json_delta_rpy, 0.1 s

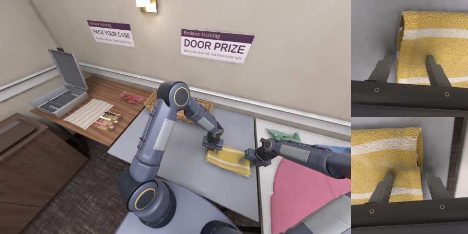R 481 -200 818, -2 15 -99, 13 -98 -15, 54. L 454 6 817, 2 -14 -99, 13 -98 15, 55. Base. Camera 41 38 1519, 59 33 -74, 49 -87 0

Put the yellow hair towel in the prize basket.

{"right": {"position": {"x": -0.5, "y": 3.5, "z": 0.4}, "rotation": {"roll": -0.2, "pitch": 0.0, "yaw": -0.1}, "grip": 0.13}, "left": {"position": {"x": 0.2, "y": -3.6, "z": 0.4}, "rotation": {"roll": 0.0, "pitch": -0.1, "yaw": 0.1}, "grip": 0.13}}
